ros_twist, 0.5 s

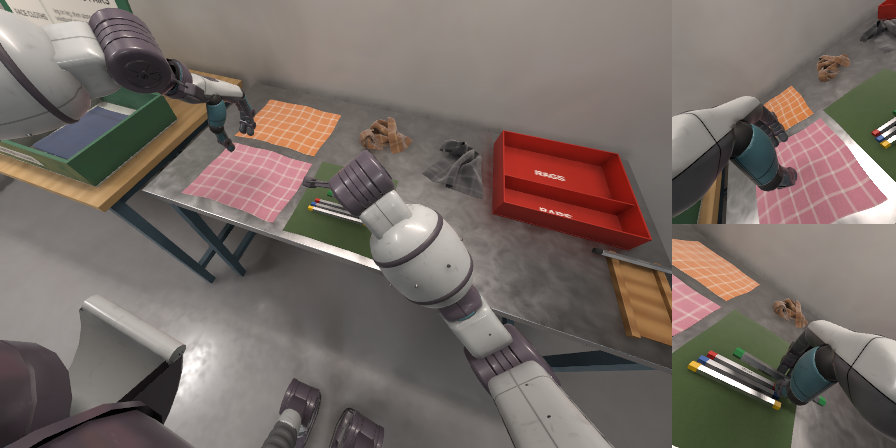R 587 128 79, 8 0 -100, 100 6 8, 9, tips 21 43 153, 29 72 154, 6 73 155. L 567 467 193, -1 0 -100, -100 0 1, 50, tips 21 -23 153, 30 -93 155, 6 -93 154. Base. Head 24 57. Camera 197 29 585, 49 22 -84, 41 -91 0

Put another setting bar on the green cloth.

right_twist: {linear: {x: -0.006, y: 0.075, z: -0.018}, angular: {x: 0.00, y: 0.05, z: 0.00}}
right_gripper: {position: 0.000}
right_thumb: {thumb_x: 0.000, thumb_y: 0.000, thumb_z: 0.000}
right_index: {index_x: 0.000, index_y: 0.000, index_z: 0.000}
right_middle: {middle_x: 0.000, middle_y: 0.000, middle_z: 0.000}
left_twist: {linear: {x: 0.000, y: 0.000, z: 0.000}, angular: {x: 0.00, y: 0.00, z: 0.00}}
left_gripper: {position: 0.050}
left_thumb: {thumb_x: 0.000, thumb_y: 0.000, thumb_z: 0.000}
left_index: {index_x: 0.000, index_y: 0.000, index_z: 0.000}
left_middle: {middle_x: 0.000, middle_y: 0.000, middle_z: 0.000}
cmd_vel: {linear: {x: 0.000, y: 0.000}, angular: {z: 0.000}}
head: {pan: 0.00, tilt: 0.00}
